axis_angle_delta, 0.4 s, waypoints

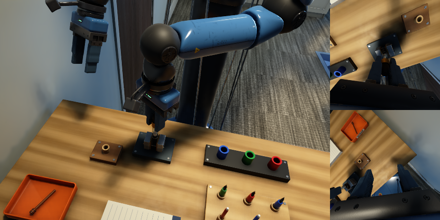R 321 -238 195, 42 -4 -91, -36 -92 -12, 58. L 361 -5 120, 0 0 -100, -36 -93 0, 20. Base. Camera 721 149 580, -65 -24 -73, -40 91 6

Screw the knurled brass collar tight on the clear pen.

right position: 0.0 0.0 0.0
left position: 0.0 0.0 0.0; rotation: 0.00 0.01 -1.00 1.3; gripper: 3.5
base: 0.0 0.0 0.0
